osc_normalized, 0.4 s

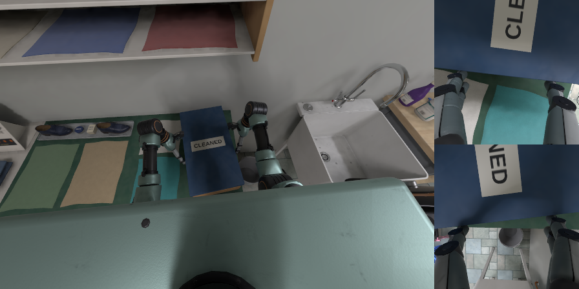R 490 -136 141, -3 29 -96, 100 4 -2, 126, tips 0 -75 145, 12 74 147, -12 74 147. L 456 151 140, 3 -29 -96, -98 -19 3, 126, tips 0 75 145, 12 -74 147, -12 -74 147. Base. Head -6 63. Camera 117 -6 835, 45 -4 -89, -10 -100 0

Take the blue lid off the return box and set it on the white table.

[0.000, -0.002, 0.000, 0.000, 0.000, 0.000, -1.00, 0.000, 0.000, 0.000, 0.000, 0.000, 0.000, 0.000, 0.000, 0.000, -0.001, 0.000, -0.002, 0.000, 0.000, 0.000, -1.00, 0.000, 0.000, 0.000, 0.000, 0.000, 0.000, 0.000, 0.000, 0.000, 0.000, 0.013, 0.000, 0.000, 0.000]
